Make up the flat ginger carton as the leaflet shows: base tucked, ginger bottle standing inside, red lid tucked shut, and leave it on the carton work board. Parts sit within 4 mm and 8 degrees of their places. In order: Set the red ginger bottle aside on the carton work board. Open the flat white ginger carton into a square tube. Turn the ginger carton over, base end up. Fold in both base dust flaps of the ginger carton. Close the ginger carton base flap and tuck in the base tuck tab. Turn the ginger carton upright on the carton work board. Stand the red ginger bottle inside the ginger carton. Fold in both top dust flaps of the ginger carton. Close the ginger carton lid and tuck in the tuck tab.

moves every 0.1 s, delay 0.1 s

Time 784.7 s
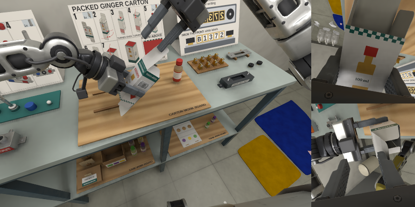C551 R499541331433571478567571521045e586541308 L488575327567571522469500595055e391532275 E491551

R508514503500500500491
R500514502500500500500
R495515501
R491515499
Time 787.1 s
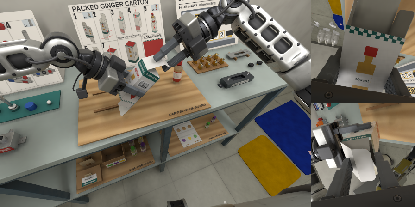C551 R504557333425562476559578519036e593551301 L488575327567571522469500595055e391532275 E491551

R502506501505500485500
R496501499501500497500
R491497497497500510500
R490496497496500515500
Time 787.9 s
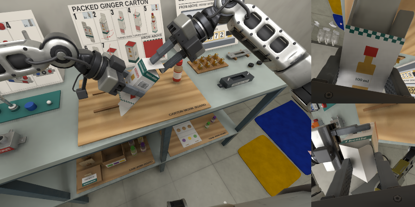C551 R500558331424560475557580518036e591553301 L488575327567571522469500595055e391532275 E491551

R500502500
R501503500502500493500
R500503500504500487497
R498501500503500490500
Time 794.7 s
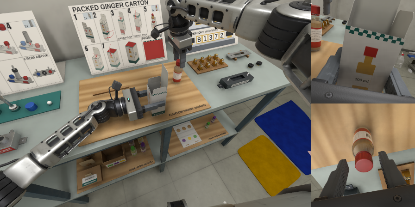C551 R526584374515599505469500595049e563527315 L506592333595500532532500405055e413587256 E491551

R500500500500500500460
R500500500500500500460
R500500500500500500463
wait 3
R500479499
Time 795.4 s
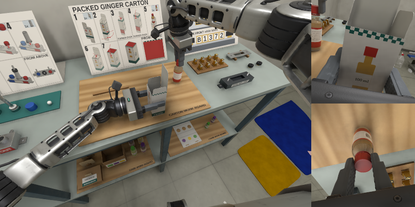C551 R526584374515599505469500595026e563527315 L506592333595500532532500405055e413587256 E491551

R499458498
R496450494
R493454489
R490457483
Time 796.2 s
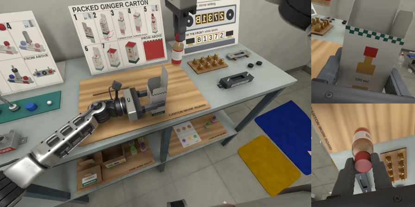C551 R519549363515599505469500595026e563508313 L506592333595500532532499405055e413587256 E491551

R468483480e480478495
R461492481
R459498481
R464500478
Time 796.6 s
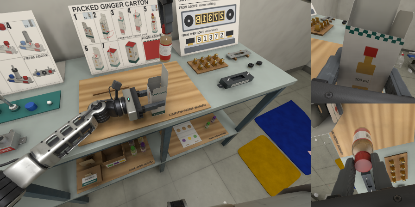C551 R506543355515599505469500595026e556502311 L506592333595500532532500405055e413587256 E491551

R474500476e488489495
R491499472e505486495
R506499468
R515500466
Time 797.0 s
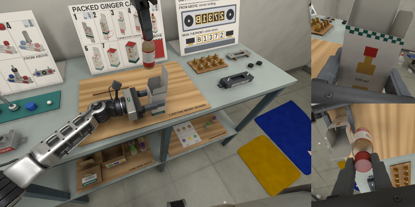C551 R496543342515599505469500595026e554497310 L506592333595500531531499405055e413587256 E491551

R518500468
R512499480
hold
R501500500
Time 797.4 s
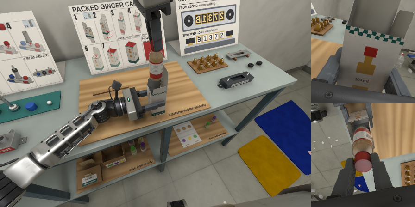C551 R501543331515599505469499595026e562496309 L506592333595500532532500405055e413587256 E491551

hold
R500503500
R500517500
R500533501
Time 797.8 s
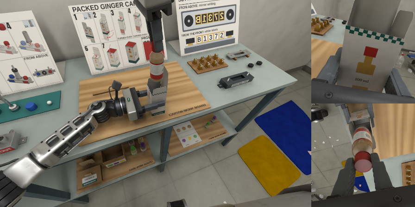C551 R501543331515599505469500595026e562497309 L506592333595500532532500405055e413587256 E491551

R501540501
R501541500
R500541500
R500540501e499517505
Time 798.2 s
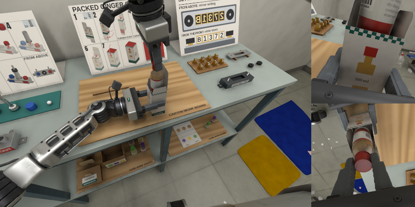C551 R501562331515599505469500595026e563507312 L506592333595500531531500405055e413587256 E491551

R500539501e499515504
R500536500
R500528500
R500519500
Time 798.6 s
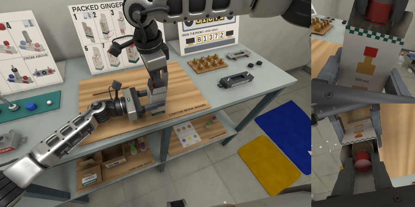C551 R501577332515599505469500595026e563512314 L506592333595500531531499405055e413587256 E491551

R501511499
R502510499
hold
hold
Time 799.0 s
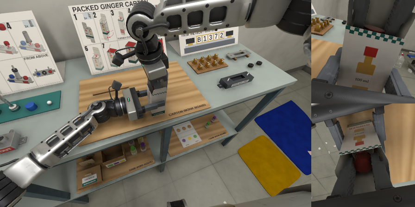C551 R501583332515599505469500595026e563514314 L506592333595500531531499405055e413587256 E491551

hold
R500499500
hold
R500501500
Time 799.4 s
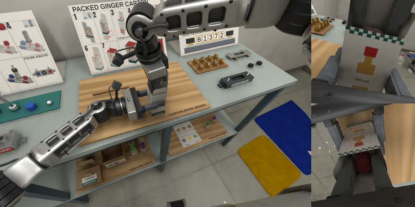C551 R501582332515599505469500595026e563514314 L506592333595500531531499405055e413587256 E491551

R499503500
R499503500
R499501500500499500510
R500500500500499500507
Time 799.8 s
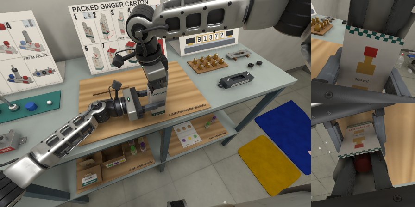C551 R501583332515599505469500595026e562515314 L506592333595500531531499405055e413587256 E491551

R500500500500500500500
hold
hold
R499490500499500503500
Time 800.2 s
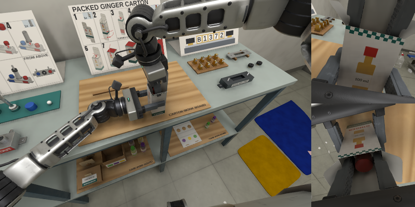C551 R501583332515599505468500595033e562515314 L506592333595500531531499405055e413587256 E491551

R497476499497500507500
R497468499497500509500
R497469499497500509540
R498480499498500506540
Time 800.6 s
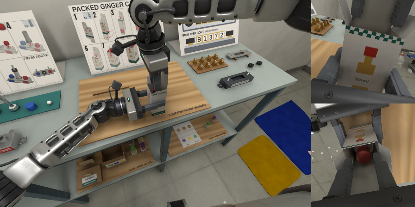C551 R500574331506600502468500595033e567512313 L506592333595500531531499405055e413587256 E491551

R499492500499500503540
R500499500500500501519
R500501500500500500500
hold
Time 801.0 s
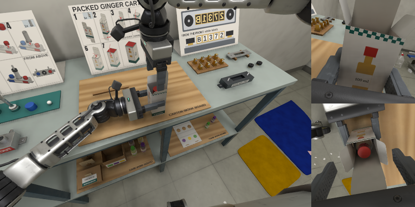C551 R500569331500600501468499595090e569511313 L506592333595500531531499405055e413587256 E491551

R500501500
R500510500
R499521500
R499518500
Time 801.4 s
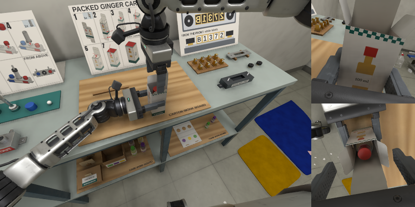C551 R500572331500600500468500595090e569512313 L506592333595500531531499405055e413587256 E491551

R500508500
hold
hold
R500500500500500500460
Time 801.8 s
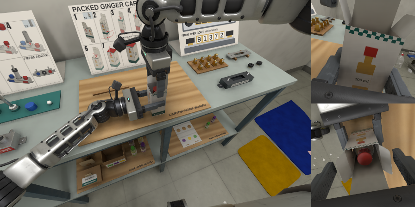C551 R500576331500600500468500595090e569514313 L506592333595500531531499405055e413587256 E491551

R500500500500500500460
R500500500500500500460
R500500500500500500460
hold
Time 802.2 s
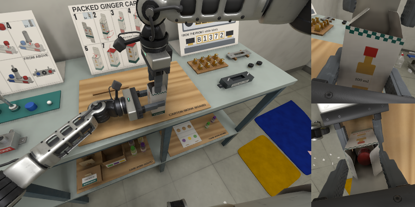C551 R500576331500600500468500595050e569514313 L506592333595500531531499405055e413587256 E491551

hold
R500500501
hold
R500503500
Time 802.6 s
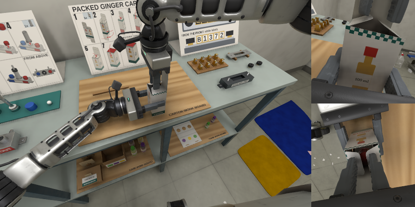C551 R500576331500600500468500595020e569514313 L506592333595500531531499405055e413587256 E491551

R500511500
R500514500
R500509500
hold
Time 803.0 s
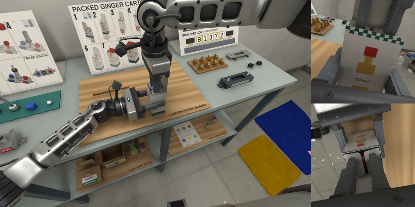C551 R499579331500600501468500595021e569516314 L506592333595500532532499405055e413587256 E491551

R500503500
hold
R500496500500500500509
R500480500e499488498
R501465500500500500509e501481496
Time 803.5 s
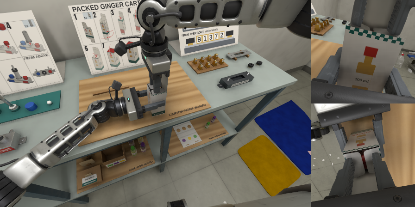C551 R500575331500600500468500595030e569514313 L506591333595500531531499405055e413587256 E491551

R502459501e501479495
R505460502500500500507
R512463505
R515472506500508500500
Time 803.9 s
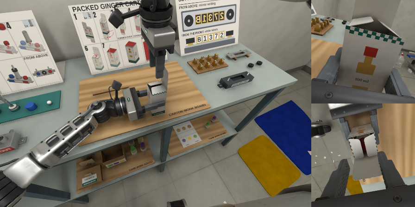C551 R501560331500600501468499595046e570507311 L506592333595500531531499405055e413587256 E491551

R509486503500528500500
R502497501500545500500
R499501500500551500500
R500500500500551500500e498490497
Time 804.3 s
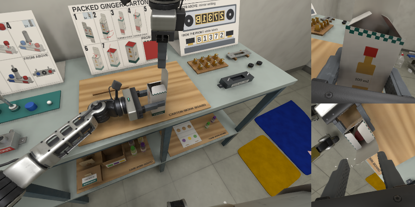C551 R505554333500600500516499599046e573503309 L506592333595500531531499405055e413587256 E491551

R500500500500551500500
R500500500500551500500
R500500500500551500500
R508500503500543500500
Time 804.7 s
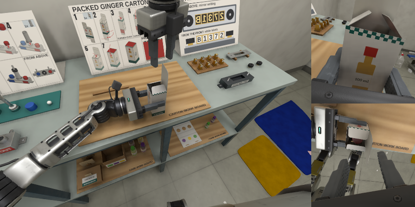C551 R505554332500600500586500550046e572499308 L506592333595500531531499405055e413587256 E491551

R527501509500523500500
R538505513e527503492
R530510510
R516516506
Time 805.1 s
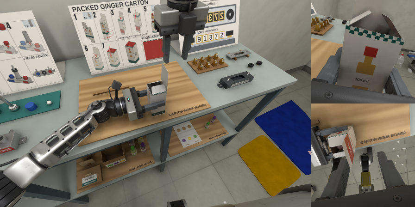C551 R516556336500600500595500531046e579499306 L506591333595500532532499405055e413587256 E491551

R505522502
R496521499
R486513495
R479505493
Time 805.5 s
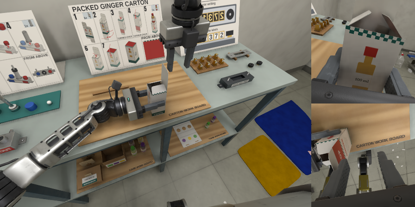C551 R517564337500600500595500532046e582503306 L506591333595500531531499405055e413587256 E491551

R477501493
R479500493
R482502494
R487506496500500500490
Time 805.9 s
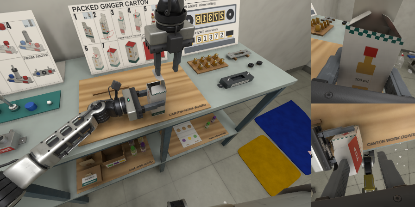C551 R508565333501600500595499532046e575502309 L506591333595500532532500405055e413587256 E491551

R491511499
R493515501
R496517502
R499519502
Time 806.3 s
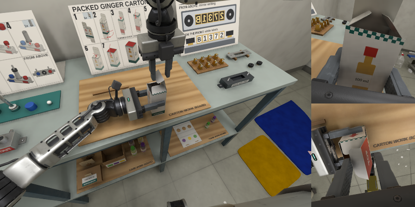C551 R504570333501600500595499532036e571504310 L506591333595500532532499405055e413587256 E491551

R500522501
R500520500
hold
R500498500
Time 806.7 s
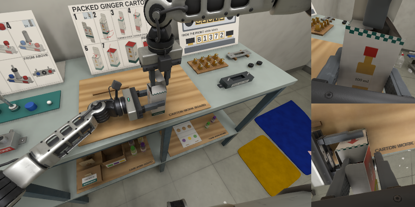C551 R504578333501600500595499532036e570508312 L506591333595500532532499405055e413587256 E491551

R501486499
R501482498e503488496
R501489496
R501501496
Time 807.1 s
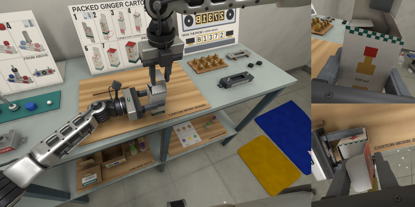C551 R504573332501600500595499532036e571505311 L506592333595500532532500405055e413587256 E491551

R500513500500500499500
R499517502502500496500
R497511498503500489500
R496502497505500484500
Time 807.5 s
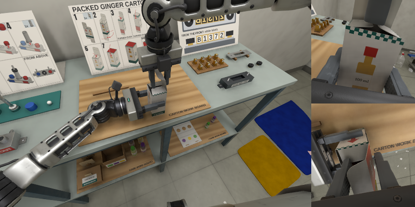C551 R504578332505600502595494531036e569506311 L506592333595500531531500405055e413587256 E491551

R494496498506500482500
R493494498504500487500
R490488497500500500500
R488486496497500511500
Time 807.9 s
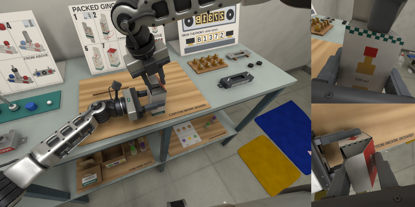C551 R500575331524597508592475530036e555503312 L506592333595500532532499405055e413587256 E491551

R487490495495500515500
R488496496494500517500
R491501498494500517500
R497504499496500512500
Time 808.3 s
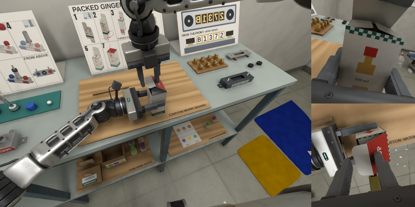C551 R495572330502600501595497531036e562504312 L506592333595500532532499405055e413587256 E491551

R504504501500500499500
R508504503504500488500
R510505504505500485500
R510507504504500489500
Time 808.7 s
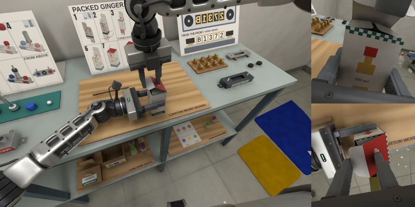C551 R498574330510599503594490531036e561505312 L506592333595500531531499405055e413587256 E491551

R509508503501500496500
R506507502
R502504500
R499502499499500503500
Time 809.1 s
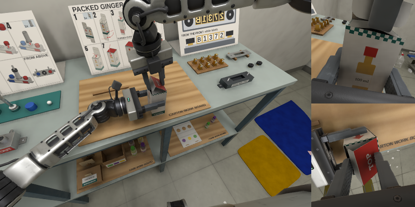C551 R500577331513599504594486531036e561505312 L506592333595500532532499405055e413587256 E491551

R498502500497500510500
R499502500496500513500
R500501500498500508500
hold
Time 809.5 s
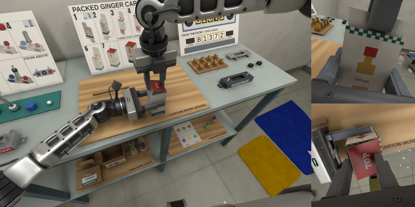C551 R500577331500600500595500531036e567508312 L506592333595500532532500405055e413587256 E491551

hold
hold
R491498497e491495500
R483498494500500499500
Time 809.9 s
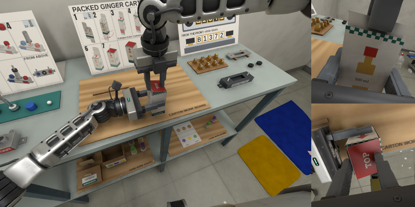C551 R499577331500600500595500531036e568508312 L506592333595500531531499405055e413587256 E491551

R486502496
R495507499
R500506500
hold
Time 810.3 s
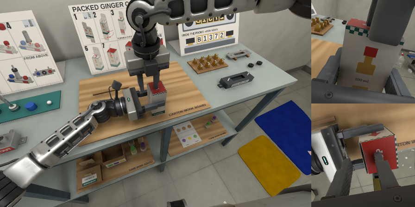C551 R495578329501600500595499531036e563507313 L506592333595500532532499405055e413587256 E491551

hold
hold
R502480500500500500503
R507461499500500500512 L500501500500500500529
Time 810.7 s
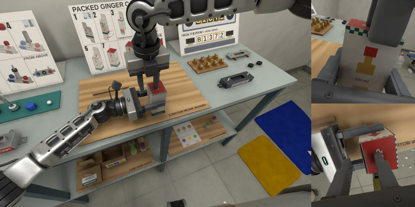C551 R495578329501600500595499532036e563507313 L506592333595500531531499405055e413587256 E491551

R521460495
R534469492499500500512 L498499500
R541473492 L489497497
R540476492 L478496493
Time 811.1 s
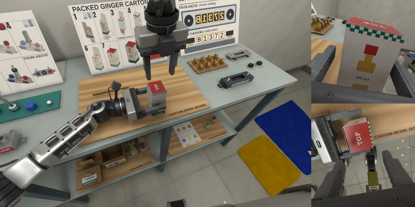C551 R508560326500600500595500531060e577500307 L504591332595500532532499405084e411587255 E491551

R524486494 L471494490
R508496498 L470492490
L468487490
L466480489
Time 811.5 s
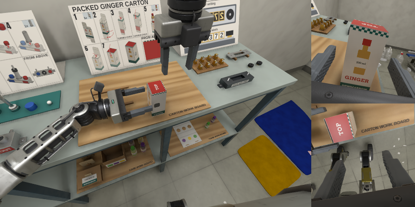C551 R515556325501600500595499531060e583499304 L490588328595500532532499405084e402584248 E491551

L465477488
L468478489
L481487494
L494496498
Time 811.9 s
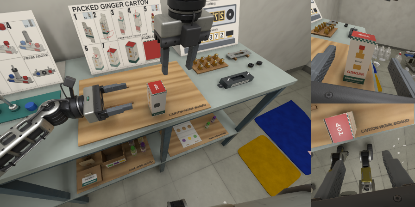C551 R515556325501600500595499531060e583499304 L477579323595500532532500405084e393578242 E491551

hold
hold
hold
hold
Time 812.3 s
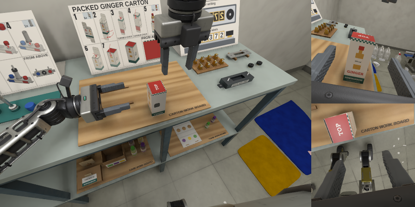C551 R515556325501600500595499531060e583499304 L477579323595500532532499405084e392578242 E491551

hold
hold
hold
hold
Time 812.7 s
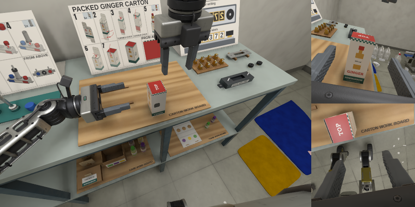C551 R514556325501600500595499531060e583499304 L477579323595500531531499405084e393578242 E491551

done
